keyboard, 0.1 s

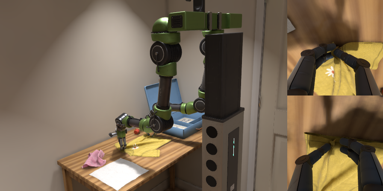R 19 756 1817, 0 100 0, 92 0 -38, 21, tips 0 -20 145, 12 19 146, -12 18 146. L -187 755 1600, 0 100 0, -36 0 93, 0, tips 0 5 140, 12 -7 143, -12 -8 144. Base. Camera 782, -1 24 97, 100 5 0

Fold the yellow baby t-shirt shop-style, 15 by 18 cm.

R> z8
